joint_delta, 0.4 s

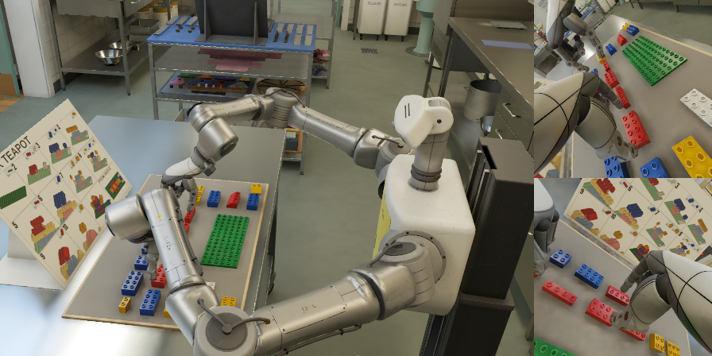R joints 91 45 -64 93 -114 85 -116, 656 -35 948, 0 0 -100, 100 5 0, 23, tips 14 23 134, 16 78 135, 7 47 80, -11 43 71. L joints 72 57 -49 99 110 -75 -33, 641 148 905, 0 -1 -100, -2 100 -1, 45, tips 12 -9 134, 16 -93 135, 7 -47 80, -11 -43 71. Torso joints 546. Base. Camera 242 1046 1702, 14 -85 -50, -98 -18 3

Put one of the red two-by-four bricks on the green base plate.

R470493481514470474517501t500500500i499500500m500500500r500500499 L500501499500499500502499t500500500i500500500m500500500r500500500 B500500500
